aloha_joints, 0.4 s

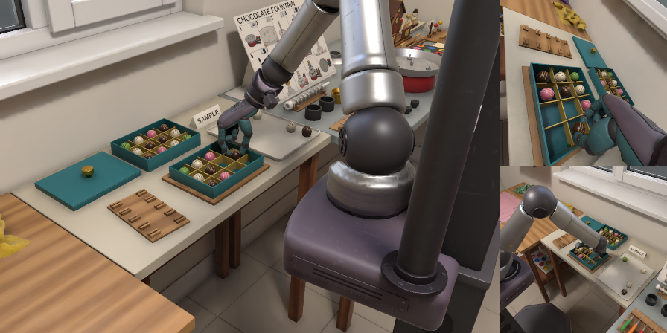R joints 57 46 20 101 38 32 -109, 468 -228 797, -5 -3 -100, 83 55 -5, 9, tips 15 30 124, 15 64 125, 6 44 68, -9 40 60, -21 40 54. Torso joints 632. Camera -114 718 1430, 42 -74 -52, -86 -50 2
[0.995, 0.802, 0.342, 1.764, 0.658, 0.566, -1.905, 0.09, 0.015, 0.030, 0.124, 0.015, 0.064, 0.125, 0.006, 0.044, 0.068, -0.009, 0.040, 0.060, -0.021, 0.040, 0.054, 0.632]

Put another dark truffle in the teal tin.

[0.967, 0.710, 0.347, 1.806, 0.657, 0.589, -1.840, 0.00, 0.015, 0.035, 0.123, 0.016, 0.061, 0.124, 0.006, 0.044, 0.067, -0.010, 0.042, 0.059, -0.021, 0.040, 0.054, 0.632]
